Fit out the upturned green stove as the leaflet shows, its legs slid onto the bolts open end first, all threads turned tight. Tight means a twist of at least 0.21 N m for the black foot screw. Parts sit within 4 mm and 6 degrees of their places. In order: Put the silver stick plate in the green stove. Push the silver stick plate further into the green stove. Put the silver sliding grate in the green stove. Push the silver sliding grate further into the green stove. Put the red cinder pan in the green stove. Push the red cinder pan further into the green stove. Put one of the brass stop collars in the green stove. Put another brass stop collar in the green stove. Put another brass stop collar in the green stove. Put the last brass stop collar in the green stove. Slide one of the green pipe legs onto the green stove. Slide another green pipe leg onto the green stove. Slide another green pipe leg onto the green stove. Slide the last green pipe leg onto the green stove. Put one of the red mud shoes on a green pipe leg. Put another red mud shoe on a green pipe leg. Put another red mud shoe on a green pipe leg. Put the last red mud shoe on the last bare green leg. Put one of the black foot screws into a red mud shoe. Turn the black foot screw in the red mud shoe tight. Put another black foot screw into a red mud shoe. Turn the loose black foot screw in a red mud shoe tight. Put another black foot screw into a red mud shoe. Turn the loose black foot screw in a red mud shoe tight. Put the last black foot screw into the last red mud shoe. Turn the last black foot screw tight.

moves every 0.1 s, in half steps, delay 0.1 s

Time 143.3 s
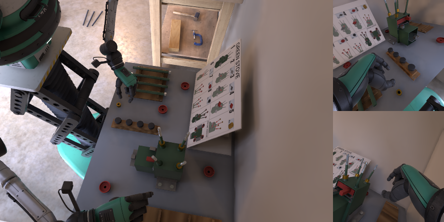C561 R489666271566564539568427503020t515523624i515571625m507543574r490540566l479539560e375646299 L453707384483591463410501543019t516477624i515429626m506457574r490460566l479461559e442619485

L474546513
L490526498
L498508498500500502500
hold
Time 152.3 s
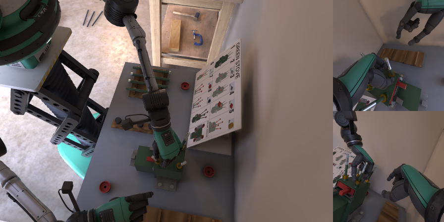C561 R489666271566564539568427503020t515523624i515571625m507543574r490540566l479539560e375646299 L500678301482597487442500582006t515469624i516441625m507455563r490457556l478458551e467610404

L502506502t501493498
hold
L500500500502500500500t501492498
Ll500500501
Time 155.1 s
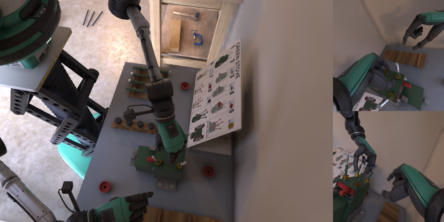C561 R489666271566564539568427503020t515523624i515571625m507543574r490540566l479539560e375646299 L502663304482598488442500582019t515477624i515429625m506456574r490460566l479461560e472603409

L475486543
L479496533
hold
L498500502
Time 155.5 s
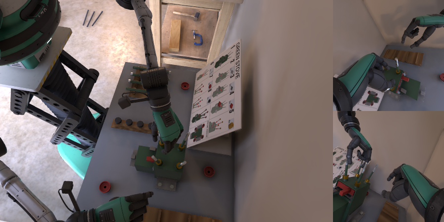C561 R489665272566564538568427503020t515523624i515571625m507543574r490540566l479539560e375646299 L499662309482598488442500582019t515477624i515429625m506456574r490460566l479461560e475602417

hold
hold
Lt500504501i501495501m500500504
Lt500514502i500483502m499496521
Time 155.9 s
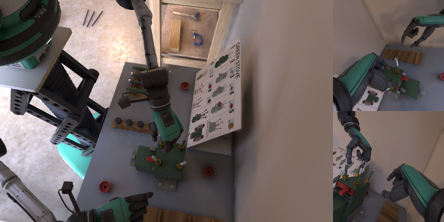C561 R489666271566564539568427503020t515523624i515571625m507543574r490540566l479539560e375646299 L499662309482598488442499582022t515479625i515426626m506457577r490460566l479461560e475602417

Lt500526501i503474501m498473543
Lt500529498i506473498m497452545
Lt500522497i508482497m501443528
Lm502464507
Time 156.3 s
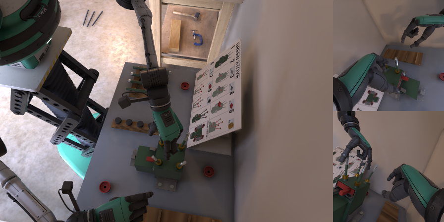C561 R489666271566564539568427503020t515523624i515571625m507543574r490540566l479539560e375646299 L499662309482598488442499582087t515508624i521397625m504412626r490460566l479461560e475602417

Lm502481500
hold
L496496504t500498501i500503501m501504500
L481476527t500492502i500508501m501511500
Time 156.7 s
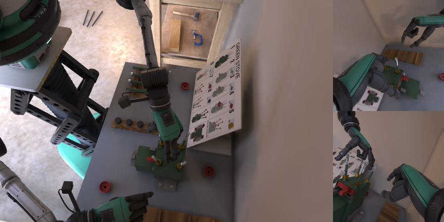C561 R489666271566564539568427503020t515523624i515571625m507543574r490540566l479539560e375646299 L499662310482598488442499582095t515512623i523395625m506395626r490460566l479461560e475602418

L464452553t500489501i500511501m500511500
L456442567t500487501i500511500m500512500
L456446563500500500500i500510500m500512500
L473466539i500511500m500512500
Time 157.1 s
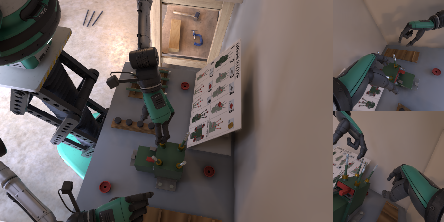C561 R489666271566564539568427503020t515523624i515571625m507543574r490540566l479539560e375646299 L490651322483598487442500581071t515497626i523409626m506412625r490460566l479461560e478598433

L490488512t500497498i500511500m500512500
Lt500493499i500510500m500512500
Lt500490500i500511500m500512500
Lt500489500i500512500m500505500
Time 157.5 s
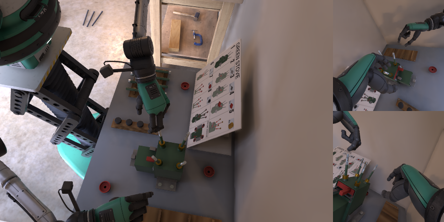C561 R489666271566564539568427503020t515523624i515571625m507543574r490540566l479539560e375646299 L489650323482598488442500582050t515490624i523423626m506427626r490460566l479461560e479598435

Lt500489500i500506500m500505500
L500498502500502498500t500489500i500505500
L500498500500504498500t500500499
L500498498500508498500t500495499i500505499m500504499r500499499l500500499e496514500
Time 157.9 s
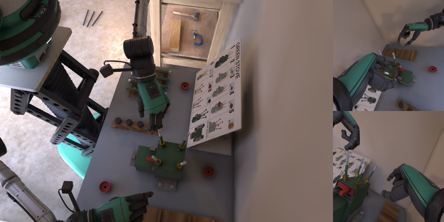C561 R489666271566564539568427503020t515523624i515571625m507543574r490540566l479539560e375646299 L489650324483598488443500582032t515479624i523431626m506431626r490460566l479461560e479598435

L500498498498512498500t500497500i500501500m500500499r500499500l500499500e490534502
L502500502498516496500e484546504
L506502508498518494500t500501500m500499500r500500501e480554505
L510504514498522494500t500494499i500503499m500503500r500500499l500500499e476560505
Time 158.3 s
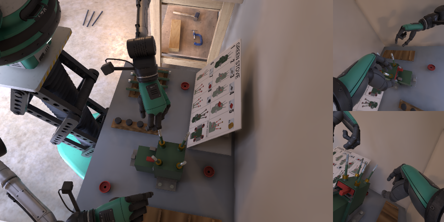C561 R489666271566564539568427503020t515523624i515571625m507543574r490540566l479539560e375646299 L489649324484598489453503588029t515477624i523432626m506432625r490459566l479460560e475607436

L517512522500522494500t500498500i500499500m500500501r500501500l500501500e468566505
L523520533500524494500e460570507
L527530545498524494500e454572511
L530546559498524494500m500499500e446574514
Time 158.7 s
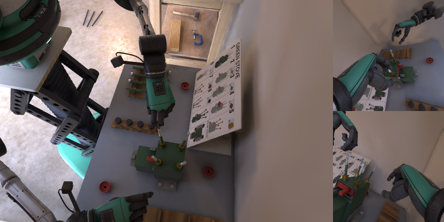C561 R489666271566564539568427503020t515523624i515571625m507543574r490540566l479539560e375646299 L494653331487599490470506595027t515475624i523432626m506432626r490460566l478461560e467622437

L530560575500526494500e438572514
L525572587500526496500e432568516
L515584598500524496500e428564518
L505596608500524498500e425556520
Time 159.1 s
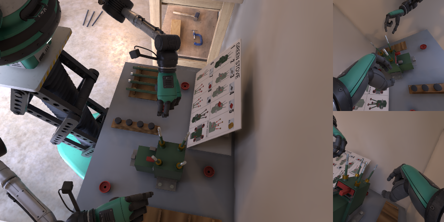C561 R489666271566564539568427503020t515523624i515571625m507543574r490540566l479539560e375646299 L500671352488599491490508599028t515475624i523432626m506432625r490460566l478461560e453637441

L493600614500522498500e423548520
L481600617498522498500e421542520
L469598617498520500500e424534518
L461592609498518500500e430526518
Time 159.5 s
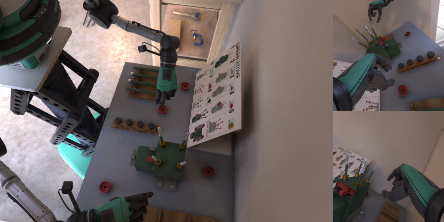C561 R489666271566564539568427503020t515523624i515571625m507543574r490540566l479539560e375646299 L496690374488599491504510599028t515475624i523432626m506432625r490460566l478461560e435646446

L455580599498516500500e438518516
L454568587498514500500e446514514
L458552571498512500500e456510511
L466538555500508500500e468506509
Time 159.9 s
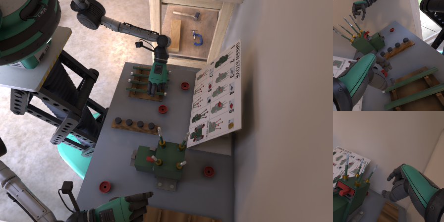C561 R489666271566564539568427503020t515523624i515571625m507543574r490540566l479539560e375646299 L487705394487599490514512598028t515475624i523432626m506432625r490460566l478461560e423650449

L477526537500506500500e478502505
L489512518
hold
hold
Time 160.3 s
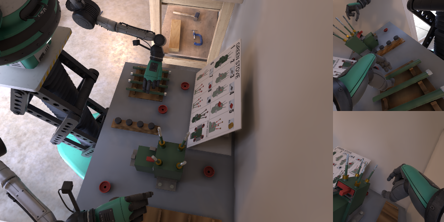C561 R489666271566564539568427503020t515523624i515571625m507543574r490540566l479539560e375646299 L484709399487599490517512598028t515475624i523432626m506432625r490460566l478461560e420650450

hold
L500500500
hold
L500510496
L500520492500502502500
L500524492
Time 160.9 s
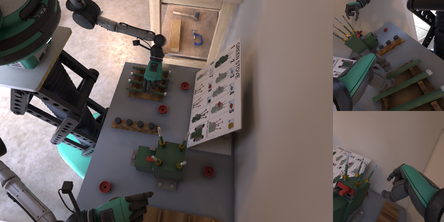C561 R489666271566564539568427503020t515523624i515571625m507543574r490540566l479539560e375646299 L484711399486599490517512598028t515475624i523432626m506432625r490460566l478461560e421650449

L498524496
L496518498
hold
hold
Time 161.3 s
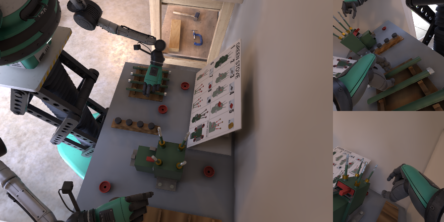C561 R489666271566564539568427503020t515523624i515571625m507543574r490540566l479539560e375646299 L483715398486598490517512598028t515475624i523432626m506432625r490460566l478461560e421650448

Lt500499500i500503500m500502500
Lt500495500i500506500m500505500
Li500506500m500505500
Lt500496500i500506500m500505500
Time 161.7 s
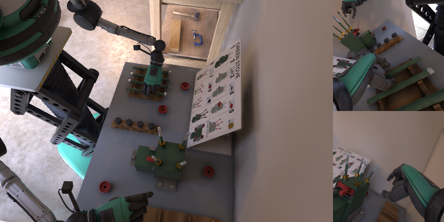C561 R489666271566564539568427503020t515523624i515571625m507543574r490540566l479539560e375646299 L483715398486598490517512598018t515470624i523437626m506436625r490460566l478461560e421650448

Lt500496500i500506500m500505500
Lt500496500i500506500m500505500
Lt500496500i500507499m500506500
Lt500496500i500502499m500506500
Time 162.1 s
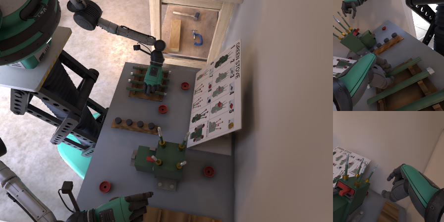C561 R489666271566564539568427503020t515523624i515571625m507543574r490540566l479539560e375646299 L483715397486598490517512598011t515468624i524442626m507441626r490460566l478461560e421650448

Lt500497499i500504499m500502499
Lt501491497i499506498m499503497r500499498l501499498
Lt501486495i498509497m499506496r500500497
Lt501487496r500500497l501500497
Lr500500497l501500497
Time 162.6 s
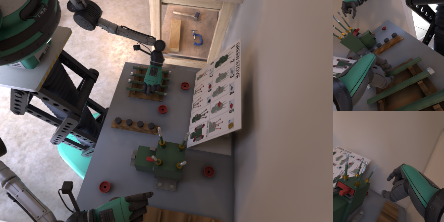C561 R489666271566564539568427503020t515523624i515571625m507543574r490540566l479539560e375646299 L483715397486598490517512598008t515466624i524442626m506442625r490460563l479461557e421650448

Lr500500497
Lr500500497l500500498
Lt501490497i499507498m500505498l500500498
Lt500496499i500503499m500502499r500499500l500500499
Lt500501500i500499500m500499500r500500502l500500501
hold
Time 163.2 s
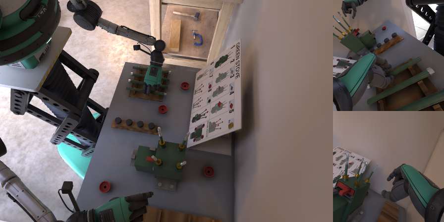C561 R489666271566564539568427503020t515523624i515571625m507543574r490540566l479539560e375646299 L483715398486598490517512598011t515467624i524441626m506440626r490460561l479461555e421650448

Lt500502500i499498500m500498500r500500501
Lt500502500i500498500m500498500
Lt500505500i500495500m500495500
Lt500504500i500494499r500500502l500500502
Lt500502500i500496499
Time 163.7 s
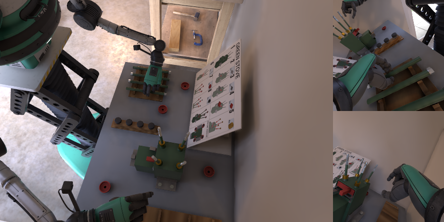C561 R489666271566564539568427503020t515523624i515571625m507543574r490540566l479539560e375646299 L483715398486598490517512598021t515472624i523435626m506435626r490460563l479461557e421650448

hold
Lr500500502l500500502
hold
Lr500500502
hold
Ll501500501
hold
L500500500
L500502500500500498500
hold
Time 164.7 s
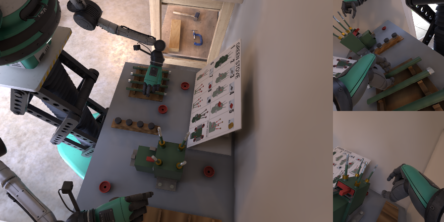C561 R489666271566564539568427503020t515523624i515571625m507543574r490540566l479539560e375646299 L483715398486599490517512598021t515472624i524434625m506435626r490460566l479461560e421650448

L500500500
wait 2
Lt500496500i500504500m500505500
hold
Lt500496500i500505500m500506500
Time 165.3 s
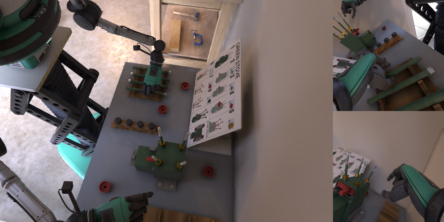C561 R489666271566564539568427503020t515523624i515571625m507543574r490540566l479539560e375646299 L483715398486599490517512598014t515468624i524438625m506439626r490460566l479461560e421650448

Lt500496500i500505500m500506500
Lt500496500i500505500m500506499
Lt500501500i500505500m500501499
Lt500496499i500502499m500503498
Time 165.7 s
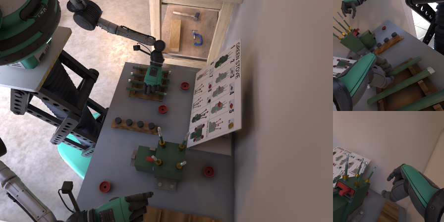C561 R489666271566564539568427503020t515523624i515571625m507543574r490540566l479539560e375646299 L483715397486599490518512598011t515468625i524441626m506441626r490460566l479461560e421650448

Lt501491497i499503498m500506497r500500498l500500498
Lt501485496i499505498m499508497r500500497
Lt501486496i499506498l500500497
Lm499508497r500500497
Lt501488496r500500497l501500497
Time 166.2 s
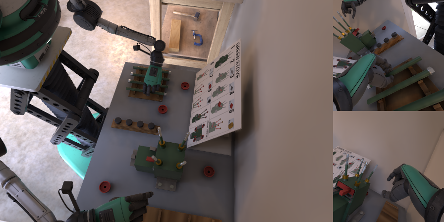C561 R489666271566564539568427503020t515523624i515571625m507543574r490540566l479539560e375646299 L483715398486599490518512598009t515466624i524441625m506441626r491460563l479461557e421650448

hold
Lr500500497l501499498
Ll500500498
L500494500r499500497l500500498
L500476500
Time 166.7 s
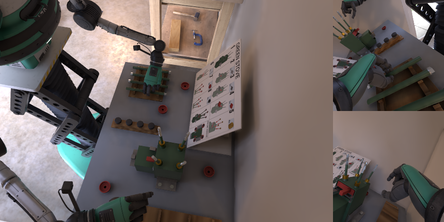C561 R489666271566564539568427503020t515523624i515571625m507543574r490540566l479539560e375646299 L483715398486599490518512598009t515466624i524441625m506442626r491460559l479460554e421650448

L502456500r499499498l500499498
L502440500
L504428492500502498500
L513416476496504492500r500498499l500499499
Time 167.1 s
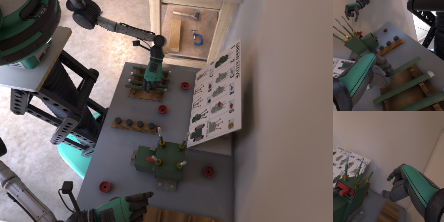C561 R489666271566564539568427503020t515523624i515571625m507543574r490540566l479539560e375646299 L484705397487599490518512598009t515466624i524441625m506442626r490460557l479459552e420650451

L525410457494506484500e512502486
L536410437489508476500
L544410423487510470500e537496481
L548410421487512468500e550490491
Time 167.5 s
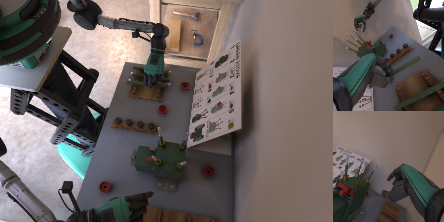C561 R489666271566564539568427503020t515523624i515571625m507543574r490540566l479539560e375646299 L491683384503599484526515595009t515466624i524442625m506442626r490458556l478459551e424650447

L548412421485512468500e549488481
L546412421485512470500e554484482
L546412421485512468500e558480482
L546412421485510468500e562474486
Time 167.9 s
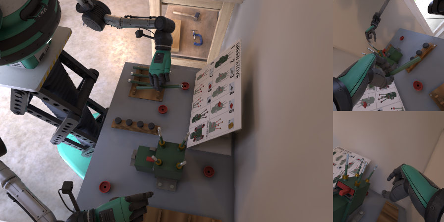C561 R489666271566564538568427503020t515523624i515571625m507543574r490540566l479539560e375646299 L502664366524593473539516591009t516466624i524442625m506442626r490458556l478459551e437646443

L546412421485510468500e566470482
L548412421485512468500e568462484
L548412421485512468500e568456482
L548412421485510468500e567448480
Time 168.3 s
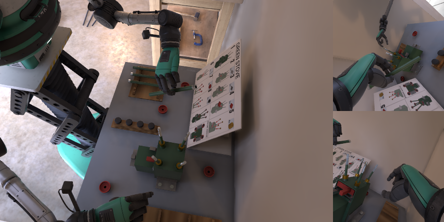C561 R489666271566564538568427503020t515523624i515571625m507543574r490540566l479539560e375646299 L513644348542582461550515585009t516466624i524441625m506442626r490458556l478459551e452638439

L546414419485512468500e570440484
L544418415485512466500e565434480
L537428407483512466500e553440468
L525442395483512464500e532456443
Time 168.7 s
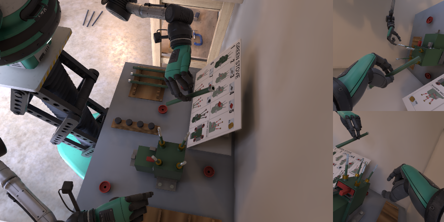C561 R489666271566564538568427503020t515523624i515571625m507543574r490540566l479539560e375646299 L522628332554568451559511580009t516466624i524441625m506442626r490458556l478459551e466624434

L513460386483512464500
L498478376483512466500
L488496372485512466500e500474424
L482506376485512466500e506460434
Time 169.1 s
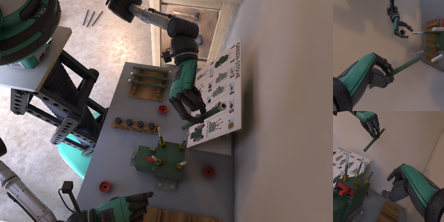C561 R489666271566564538568427503020t515523624i515571625m507543574r490540566l479539560e375646299 L524620302564544437569502572009t516466624i524441625m506442626r490458556l478459551e467618417

L483518400487508472500e502464446
L488530446494504484500e497484470
L494534484496502494500e498500494
L498520500498500498500
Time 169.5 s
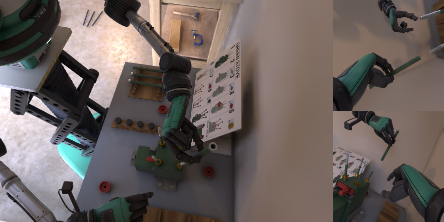C561 R489666271566564539568427503020t515523624i515571625m507543574r490540566l479539560e375646299 L521624288566532432572497569009t516466624i524441625m506442626r490458556l478459551e468613409

L500506504
Lt499487496i498507498m500507497r500499499
hold
hold
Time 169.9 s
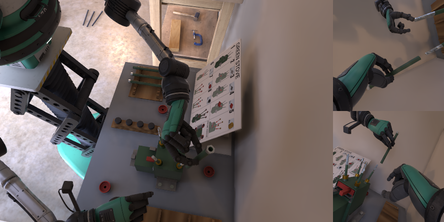C561 R489666271566564539568427503020t515523624i515571625m507543574r490540566l479539560e375646299 L521626288567531432572497569008t515466624i524442625m506442626r490457556l478459551e468613410

L498502504
L498502508e506498512
L498504510e508494516
L496504510e508496516
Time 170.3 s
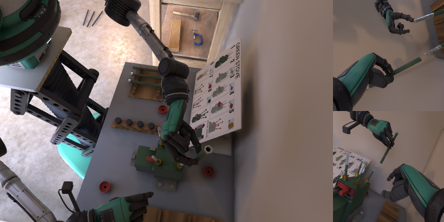C561 R489666271566564539568427503020t515523624i515571625m507543574r490540566l479539560e375646299 L521627289567531432572497569008t515466624i523442625m506442626r490457556l478459551e469613412

L496504510e506498516
L496504508e506498514
L496502508e508494512
Le506496510
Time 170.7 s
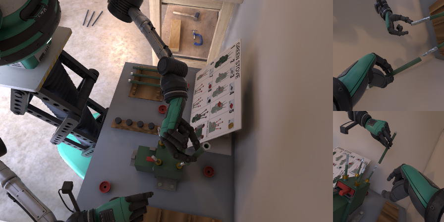C561 R489666271566564539568427503020t515523624i515571625m507543574r490540566l479539560e375646299 L520628291567531432572497569008t515466624i523442625m506442626r490457556l478459551e470612415

hold
L498500502
hold
hold
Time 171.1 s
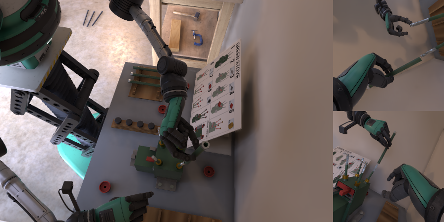C561 R489666271566564539568427503020t515523624i515571625m507543574r490540566l479539560e375646299 L520628292567531432572497569008t515466624i523442625m506442626r490457556l478459551e471612416

L496500498
L492500498
hold
hold
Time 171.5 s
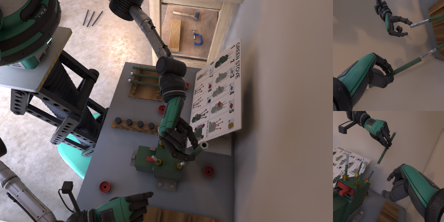C561 R489666271566564539568427503020t515523624i515571625m507543574r490540566l479539560e375646299 L519628291567531432572497569008t515466624i523442625m506442626r490457556l478459551e471612416

L498498500
hold
hold
hold
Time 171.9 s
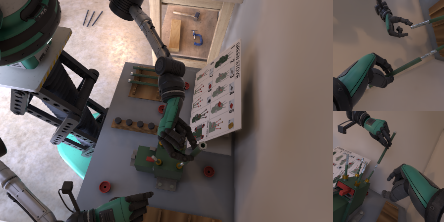C561 R489666271566564539568427503020t515523624i515571625m507543574r490540566l479539560e375646299 L519628291567531432572497569008t515466624i523442625m506442626r490457556l478459551e471612416

hold
L500500502
L500502502
L500504502
L500506502
L498506502
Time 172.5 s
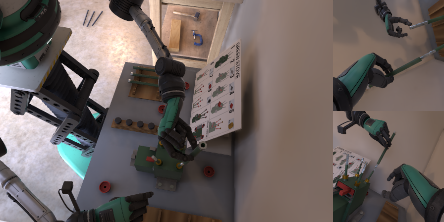C561 R489666271566564539568427503020t515523624i515571625m507543574r490540566l479539560e375646299 L519629292567531432572497569008t515466624i523442625m506442626r490457556l478459551e470613416

L498506502
L498506502
L500506502
hold
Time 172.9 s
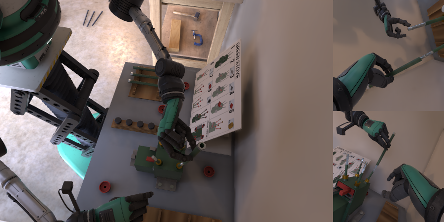C561 R489666271566564539568427503020t515523624i515571625m507543574r490540566l479539560e375646299 L519631292567531432572497569008t515466624i523442625m506442626r490457556l478459551e470614416

hold
hold
L500504498502500502500
L500508496506500502500
L500514494508500504500e504484488
